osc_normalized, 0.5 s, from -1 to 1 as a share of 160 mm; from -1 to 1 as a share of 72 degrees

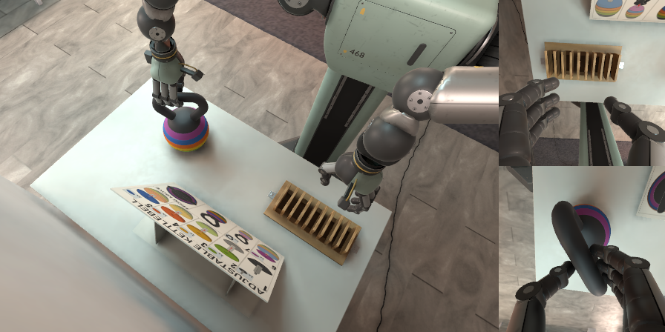R 336 -470 234, -2 0 -100, 100 7 -2, 27, tips 0 -18 146, 23 19 148, 0 27 150, -23 35 152. L 434 32 274, 0 1 -100, -19 -98 -1, 60, tips 0 40 145, 23 -38 146, 0 -38 146, -23 -37 146. Base. Camera 761 -92 899, -42 -13 -90, -41 91 6

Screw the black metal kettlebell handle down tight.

[-0.064, 0.092, 0.401, 0.001, -0.003, 0.003, 0.36, 0.000, -0.084, 0.003, 0.000, 0.076, -0.002, 0.000, 0.043, -0.014, 0.000, 0.012, -0.022, -0.003, 0.002, 0.001, 0.000, 0.000, 0.000, 0.04, 0.000, 0.000, 0.000, 0.000, 0.000, 0.000, 0.000, 0.000, 0.000, 0.000, 0.000, 0.000, -0.001, -0.001, -0.001]
